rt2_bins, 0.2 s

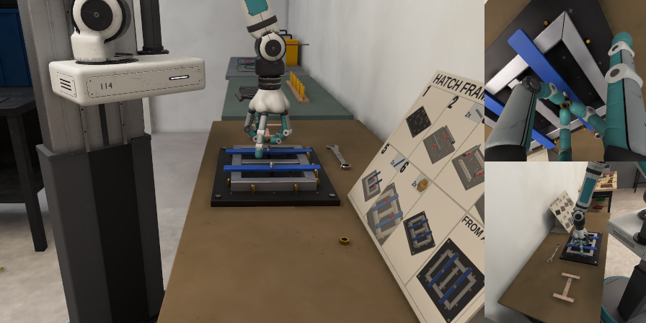R 273 337 928, 0 0 -100, 65 76 0, 13, tips 0 -15 132, 101 -33 139, 9 12 132, -8 11 132, -93 -31 143. Base. Camera 1029 -380 1255, -72 60 -34, 64 77 -1

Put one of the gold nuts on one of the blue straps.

0 128 128 126 127 128 129 255 128 128 128 128 128 128 128 128 128 128 128 128 128 128 128 128 128 128
